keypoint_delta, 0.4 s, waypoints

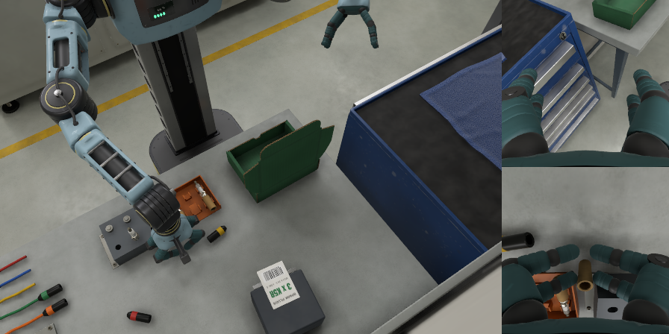R -212 922 335, 1 100 0, -86 1 -51, 9, tips 19 -13 109, 19 12 108, -19 16 109, -19 -17 109. L 236 796 866, -10 60 -79, -93 22 29, 112, tips 19 66 131, 19 -66 131, -19 -66 131, -19 66 131. Base. Camera 935, -4 86 51, 100 5 0

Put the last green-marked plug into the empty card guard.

R500500500515499509486500491t500492500i500509501m500505500r500495500 L500500500
